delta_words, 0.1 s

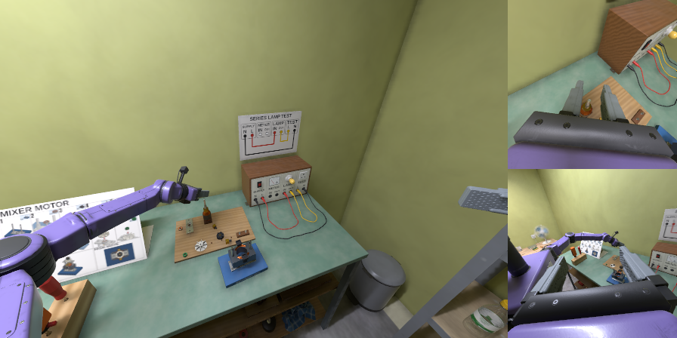R 265 146 129, -91 7 41, 41 -1 91, 94. L -236 496 646, 38 57 73, 89 0 -46, 34. Base. Camera 1510, 0 50 87, 100 0 0

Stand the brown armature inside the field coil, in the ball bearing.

R right 0 L down 20 B500500500
